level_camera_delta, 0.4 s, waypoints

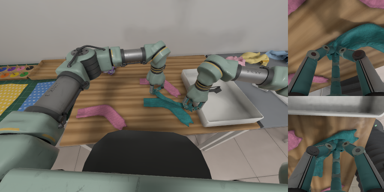R 237 474 305, 0 100 -1, -39 -1 -92, 3, tips 0 -8 147, 8 6 148, -9 6 147. L 59 475 409, 0 100 0, 100 0 -1, 3, tips 0 7 147, 8 -6 147, -9 -6 147. Base. Head 3 52. Camera 1332, 0 79 62, 100 0 0

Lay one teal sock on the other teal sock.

R493527487500500500507t500518490i478486484m521487485 L492526487500500500508t500482490i479513484m521514484 B500500500
